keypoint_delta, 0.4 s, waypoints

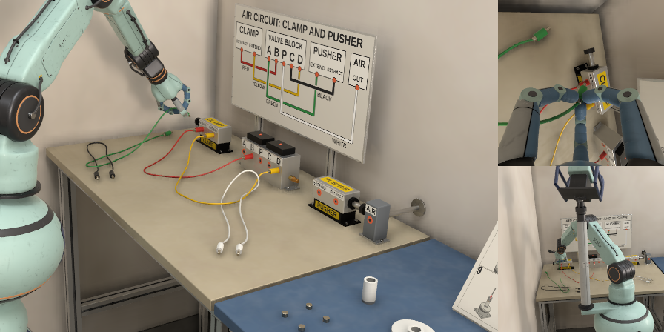R -174 559 2011, 44 78 45, 90 -36 -25, 9, tips 0 -13 132, 10 6 132, -11 6 132. Base. Camera 671, 2 34 94, 100 -4 0

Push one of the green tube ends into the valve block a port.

R523500418543483487524486486t500505496i496497497m507494494 B500500500
